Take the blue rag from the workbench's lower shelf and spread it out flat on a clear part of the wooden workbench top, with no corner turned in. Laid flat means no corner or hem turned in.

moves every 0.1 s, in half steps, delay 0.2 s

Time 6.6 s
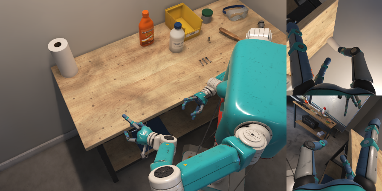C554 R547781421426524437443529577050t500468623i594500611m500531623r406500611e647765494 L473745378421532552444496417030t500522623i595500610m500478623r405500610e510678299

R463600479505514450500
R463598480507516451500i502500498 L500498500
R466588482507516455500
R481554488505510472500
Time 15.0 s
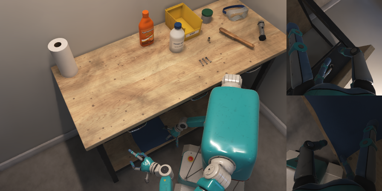C554 R531941461452587487565545562050t500468623i592500612m500531623r406500611e617857458 L472828377419531549448498415030t500522623i595500610m500478623r405500610e517794281

R499520508486496486500
R506512507489498478500m500504501
R509510506495500474500m500507502
R517510507506500470500m500511503e474498507
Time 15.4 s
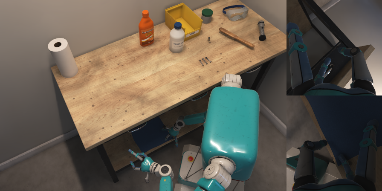C554 R530948463459588477566546560043t500468623i592500612m500525621r406500611e611858467 L472828377419531549448497415030t500522623i595500610m500478623r405500610e517794281

R523510507512502470500m500514504e478498500
R520510508514504476500m500516505e483498493
R519508506516506481500m500518505e487498488
R517510505515506484500m500520506
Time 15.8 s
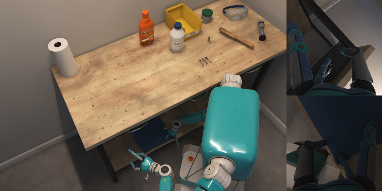C554 R533949465477596482574529561041t500468623i592500612m500522620r406500611e605858468 L472828377419531549448498415030t500522623i595500610m500478623r405500610e517794281

R517510505514504486500m500522506
R519510506515504489500m500524506
R520512504518504492500m500526506r497500497
R520514504518504492500m500528505
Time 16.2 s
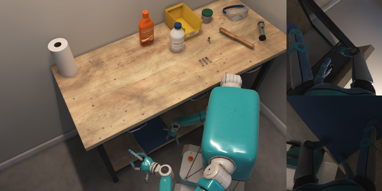C554 R535950466487599493578515560041t500468623i592500612m500523620r406500611e602857466 L472828377419531549448498415030t500522623i595500610m500478623r405500610e517794281

R521514506517506494500m500529505
R521514506518506499500m500531505
R522514505516506502500m500531505
R522516505516504504500m500531504
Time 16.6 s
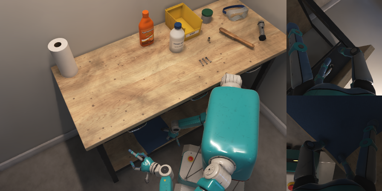C554 R537950467490599507581504559044t500468623i592500612m500526621r406500611e602857463 L472829377419531549448498415030t500522623i595500610m500478623r405500610e517794281

R522516505515504506500
R521516506509504504500m500531503
Rm500531503
Rt500497501m500532503
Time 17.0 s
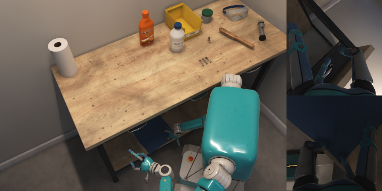C554 R538950467485597519582501557045t500470623i592500612m500529622r406500611e604857459 L472829377419531549448498415030t500522623i595500610m500478623r405500610e517794281

hold
Rt500502501m500513504
R525520508500502496500t500504500m500501502
R530522510m500498501
R530522510t500505500m500497501
R527522507499502493500t500505500m500498501
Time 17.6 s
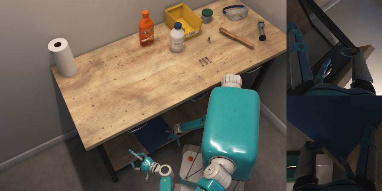C554 R538950468485597520582501557043t500470623i592500612m500527622r406500611e605857459 L472828377419531549448498415030t500522623i595500610m500478623r405500610e517794281

Rt500505500m500498502
R524522505501502492500
Rm500498502
Rm500498501
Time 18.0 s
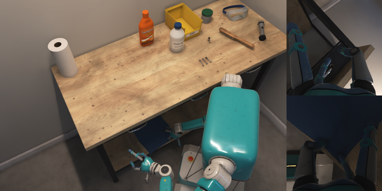C554 R539950468484597518582503557041t500468624i592500612m500523622r406500611e607857459 L472828377419531549448498415030t500522623i595500610m500478623r405500610e517794281

Rt500502499m500498501
Rm500497501
hold
Rt500501500
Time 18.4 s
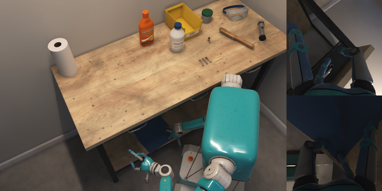C554 R539950468485597518583502556039t500467623i592500612m500520622r406500611e607857459 L472828377419531549448498415030t500522623i595500610m500478623r405500610e517794281

Rt500499500m500499502
R517520500m500499502
R517518500m500499502
Rt500499501m500499502
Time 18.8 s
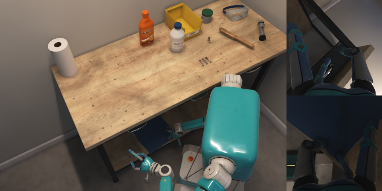C554 R540950469485597519583502556038t500465623i592500612m500516621r406500611e607857459 L472828377419531549448498415030t500522623i595500610m500478623r405500610e517794281

Rt500499501m500499502
Rm500499502
Rm500499502
Rm500499502
Rm500499502
